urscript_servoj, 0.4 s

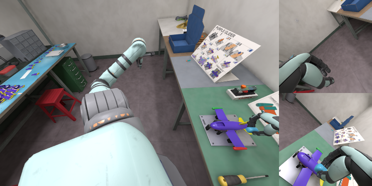R joints 71 30 -55 94 85 -76 35, 501 57 970, 0 3 -100, 51 86 3, 13, tips 12 26 104, 17 51 105, 3 52 105. L joints -9 59 39 107 74 -127 106, 302 661 976, 0 0 -100, -18 -98 0, 12, tips 13 -27 105, 18 -52 106, 3 -52 106. Torso joints 260. Base. Head 66 46. Camera 82 81 1385, 21 63 -74, 91 -41 -10
servoj([1.2436, 0.5204, -0.9523, 1.6391, 1.4810, -1.3263, 0.6043]) # right
rq_move(214) # right
set_thumb([0.012, 0.026, 0.104]) # right
set_index([0.017, 0.051, 0.105]) # right
set_middle([0.003, 0.052, 0.105]) # right
servoj([-0.1587, 1.0316, 0.6770, 1.8664, 1.2970, -2.2253, 1.8586]) # left
rq_move(216) # left
set_thumb([0.013, -0.027, 0.105]) # left
set_index([0.018, -0.052, 0.106]) # left
set_middle([0.003, -0.052, 0.106]) # left
set_torso([0.260])
set_base([0.000, 0.000, 0.0000])
set_head([1.1495, 0.7957])

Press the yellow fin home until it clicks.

servoj([1.2358, 0.5311, -0.9471, 1.6463, 1.4840, -1.3213, 0.5961]) # right
rq_move(255) # right
set_thumb([0.014, 0.042, 0.099]) # right
set_index([0.017, 0.039, 0.100]) # right
set_middle([0.004, 0.048, 0.103]) # right
servoj([-0.1582, 1.0355, 0.6729, 1.8812, 1.3087, -2.2453, 1.8812]) # left
rq_move(215) # left
set_thumb([0.013, -0.027, 0.104]) # left
set_index([0.018, -0.053, 0.105]) # left
set_base([0.004, 0.038, 0.0758])
set_head([1.1481, 0.7951])
